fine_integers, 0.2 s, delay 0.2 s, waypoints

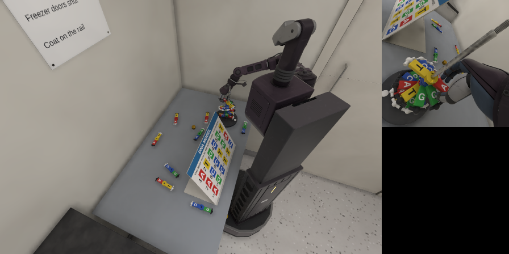R 452 -37 929, 0 0 -100, -15 99 0, 30, tips 13 18 105, 20 60 105, 6 61 105, -8 34 52, -18 33 47. Base. Camera -351 510 1752, 62 -22 -76, -38 -92 -5
45236,-3701,92866,-2308,31313,47,3043,1295,1752,10475,1988,6035,10520,591,6074,10511,-849,3449,5176,-1815,3344,4694,0,0,0

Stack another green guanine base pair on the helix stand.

45752,-3587,95398,-2287,31313,4,3111,1284,1709,10479,1986,6047,10518,491,6074,10510,-849,3447,5443,-1795,3339,4789,-6,-4,-9
